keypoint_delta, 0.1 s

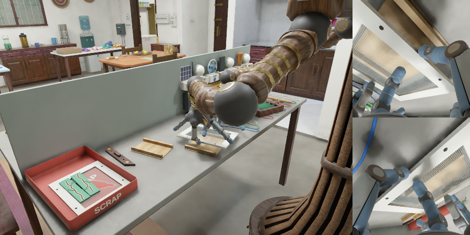R 203 563 1178, -26 85 -45, -43 -52 -74, 15, tips 0 -19 180, 146 0 158, 1 16 179, -146 0 158. L 107 542 1013, 11 97 20, -49 23 -84, 39, tips 0 30 180, 146 0 157, 0 -28 178, -145 0 159. Base. Camera 1397, -1 39 92, 100 3 0

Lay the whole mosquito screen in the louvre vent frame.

R499485498499499499502504505t500503498i500500500m500500500r501500500 L500488499504499506500500499t500495499i499500501m500500500r498500499 B500500500
